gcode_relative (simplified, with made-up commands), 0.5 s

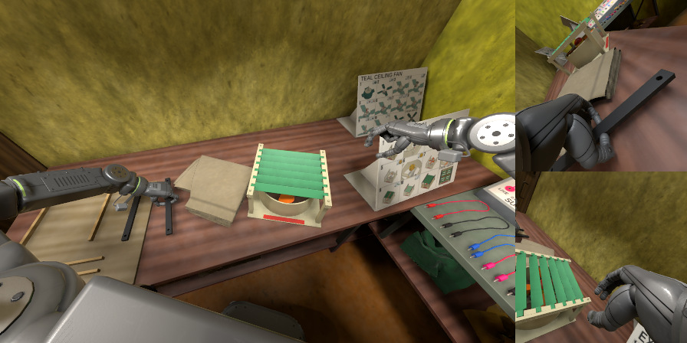R 557 -195 1091, 13 31 -94, 68 66 31, 25, tips 13 20 104, 20 58 105, 6 58 105, -9 34 55, -18 33 50. L 395 432 819, 1 0 -100, -55 83 0, 8, tips 15 -24 90, 15 -52 92, 6 -38 54, -8 -35 49, -18 -35 43. Base. Head 14 49. Camera 129 20 1413, 64 16 -75, 25 -97 0

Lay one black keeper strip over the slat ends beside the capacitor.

T1 G91 G1 X0.0 Y0.0 Z0.0 A0.0 B0.0 C0.0 S25.7
T2 G91 G1 X0.6 Y0.5 Z2.5 A0.0 B0.0 C0.0 S0.0
